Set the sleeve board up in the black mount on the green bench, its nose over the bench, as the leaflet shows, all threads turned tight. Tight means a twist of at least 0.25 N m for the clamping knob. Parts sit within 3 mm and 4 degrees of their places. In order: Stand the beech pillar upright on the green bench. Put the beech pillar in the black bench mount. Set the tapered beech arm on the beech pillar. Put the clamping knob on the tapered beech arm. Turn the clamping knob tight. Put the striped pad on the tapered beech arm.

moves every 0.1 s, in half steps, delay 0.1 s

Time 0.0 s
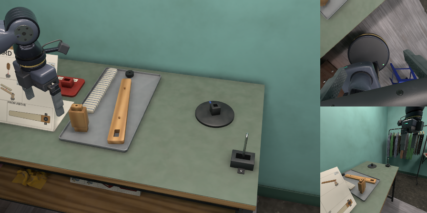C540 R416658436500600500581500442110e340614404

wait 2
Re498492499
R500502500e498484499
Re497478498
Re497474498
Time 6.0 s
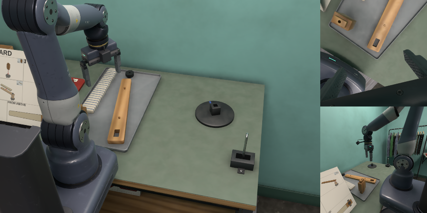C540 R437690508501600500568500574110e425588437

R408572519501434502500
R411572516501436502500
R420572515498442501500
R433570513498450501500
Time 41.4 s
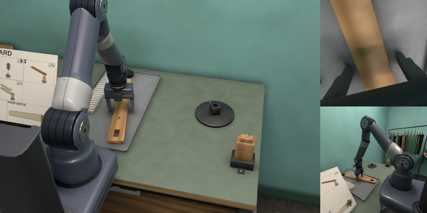C540 R449752540500600500600500498082e440617504

hold
R502498499500500500460
R502498499500500500460
R500498500500500500460
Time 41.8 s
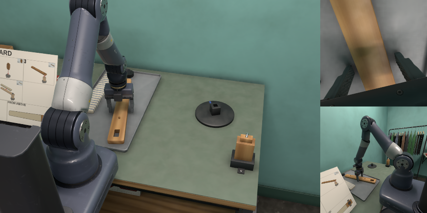C540 R449752540500600500600500498070e440617504

R499498498500500500460
R500500497500500500460
R500500497500500500490
R500490497500500500490
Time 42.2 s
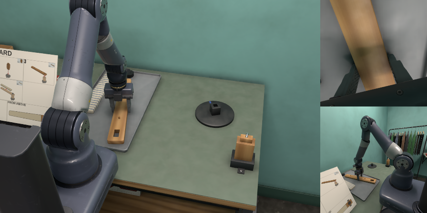C540 R449752540500600500600500498054e440617504

R500468497500500500490
R507440495
R518414484
R532404472
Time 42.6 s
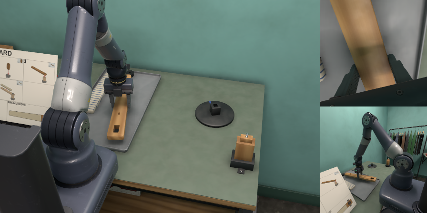C540 R450741539500600500600500498054e439609496

R547408462502498499500
R555422456502494499500
R555436456502484499500
R553450457500476497500
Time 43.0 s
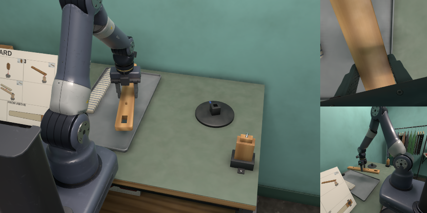C540 R461724530500600501600500504054e441599480

R555458456502470496500
R558460454504464495500
R561462452504462495500
R563464450505464497500
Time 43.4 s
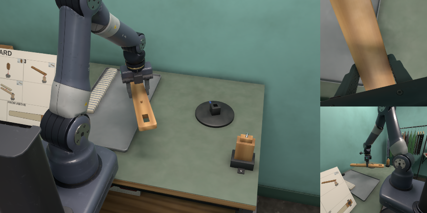C540 R473715520503600504595496530054e443595468

R565470449505464497500
R565472449505464497500
R565474449505464497500
R566476448505462497500
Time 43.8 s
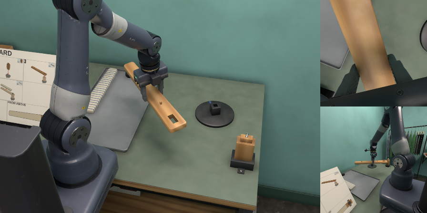C540 R487709510502600509584493554054e444592460

R566478448503462498500
R566480448504464499500
R566484448504464499500
R565486447506462498500
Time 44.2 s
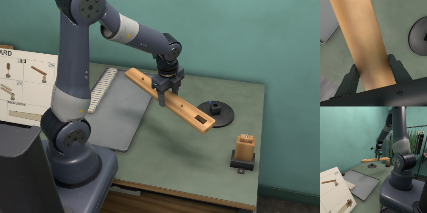C540 R503705497499599514562490577054e449592455

R565488446504462499500
R565490447504464499500
R566494448504464499500
R563498448504466499500
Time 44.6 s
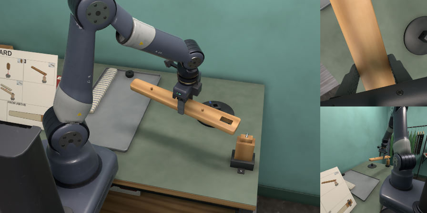C540 R516704487495598517542487590054e456594452

R557500452503470500500
R550504460503478500500
R538512471503488500500
R524514478500494500500
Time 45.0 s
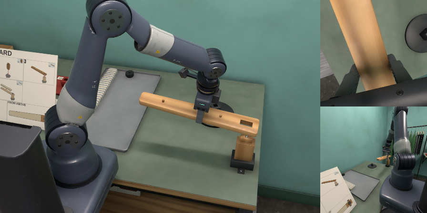C540 R527705478492598518526484595054e466598450

hold
hold
R498498501
hold
